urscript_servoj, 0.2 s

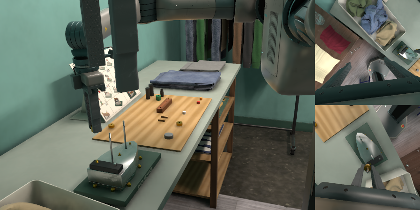R joints 91 5 -98 81 -87 82 -138, 615 73 198, -1 0 -100, -57 82 0, 26. L joints 135 75 -105 110 -69 112 -112, 444 481 470, 0 0 -100, 50 -86 0, 128. Torso joints 783. Base. Camera 338 871 565, 11 -93 -35, -99 -10 -4
servoj([1.5929, 0.0894, -1.7114, 1.4204, -1.5242, 1.4380, -2.4168]) # right
rq_move(204) # right
servoj([2.3505, 1.3031, -1.8318, 1.9251, -1.2000, 1.9559, -1.9468]) # left
rq_move(0) # left
set_torso([0.783])
set_base([0.000, 0.000, 0.0000])

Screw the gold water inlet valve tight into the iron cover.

servoj([1.5492, 0.0235, -1.7297, 1.3395, -1.5653, 1.4025, -2.5142]) # right
rq_move(223) # right
servoj([2.3508, 1.3011, -1.8314, 1.9261, -1.1978, 1.9552, -1.9440]) # left
set_base([0.000, 0.000, -0.0003])
